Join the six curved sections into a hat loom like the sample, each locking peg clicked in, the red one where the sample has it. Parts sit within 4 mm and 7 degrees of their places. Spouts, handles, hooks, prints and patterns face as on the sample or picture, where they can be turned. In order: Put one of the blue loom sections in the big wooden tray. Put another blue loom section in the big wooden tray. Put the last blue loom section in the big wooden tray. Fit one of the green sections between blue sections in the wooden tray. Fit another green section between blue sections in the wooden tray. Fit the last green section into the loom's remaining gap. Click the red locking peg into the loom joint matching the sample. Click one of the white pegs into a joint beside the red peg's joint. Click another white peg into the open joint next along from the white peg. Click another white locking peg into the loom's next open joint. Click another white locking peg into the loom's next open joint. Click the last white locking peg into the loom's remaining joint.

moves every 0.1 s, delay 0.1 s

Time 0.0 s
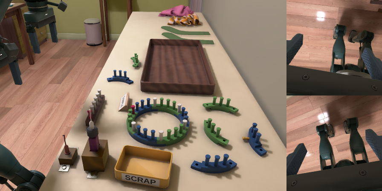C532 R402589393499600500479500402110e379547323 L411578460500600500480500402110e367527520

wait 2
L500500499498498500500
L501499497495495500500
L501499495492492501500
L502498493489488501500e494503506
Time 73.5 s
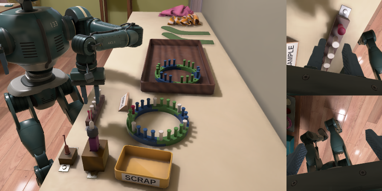C532 R374588418499600500409500459110e308561400 L451622431500600500400500499032e489579497

L497503495
hold
hold
L501505497
L501511494
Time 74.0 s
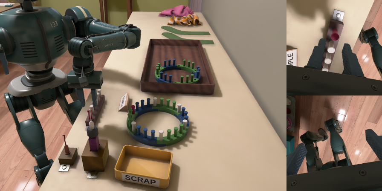C532 R374588418499600500409500459110e308561400 L450623429500600500400500506032e487580494

L500516494500500501500
L500518495
L500518497
L500515499
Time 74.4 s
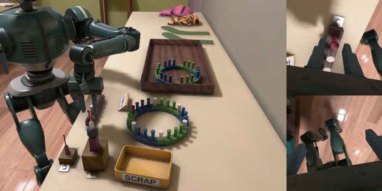C532 R374588418499600500409500459110e308561400 L450629427500600500400500506032e486583493

hold
L500503500
L500500500
L500500500500500500468
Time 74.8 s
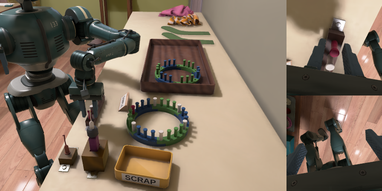C532 R374588418499600500409500459110e308561400 L450633426500600500400500506032e486585493

hold
hold
hold
hold
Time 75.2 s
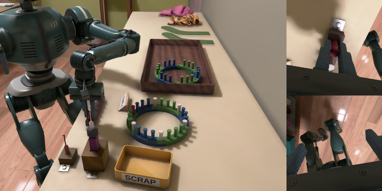C532 R374588418499600500409500459110e308561400 L450633427500600500400500506014e486585493

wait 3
L500492500e501493501
L500483500e500487499
L500473500
L501468501500499500500
